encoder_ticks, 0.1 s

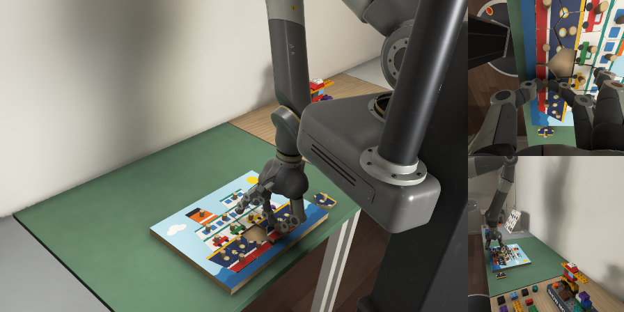R joints -9 60 7 144 23 -29 -13, 280 75 61, 0 0 -100, 94 33 0, 7, tips 0 -18 175, 30 98 176, 0 12 178, -30 95 176. Torso joints 948. Base. Camera -436 630 782, 74 -43 -52, -45 -89 9
1942,2735,2132,3685,2310,1720,1896,7,0,-18,175,30,98,176,0,12,178,-30,95,176,948,0,0,2048

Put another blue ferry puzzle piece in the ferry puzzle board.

1944,2741,2132,3680,2312,1719,1899,0,0,-10,172,30,97,176,0,-1,171,-30,95,176,948,0,0,2048
